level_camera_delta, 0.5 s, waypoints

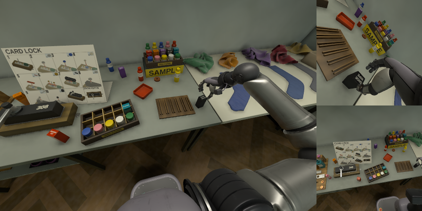R 236 390 387, 0 100 0, -40 0 92, 45, tips 13 10 105, 20 68 105, 5 68 105, -8 34 55. Base. Head -13 52. Camera 493, 0 78 62, 100 0 0

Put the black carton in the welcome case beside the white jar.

R499537500500501500494t500503500i499498500m500497500r499500500 B500500500
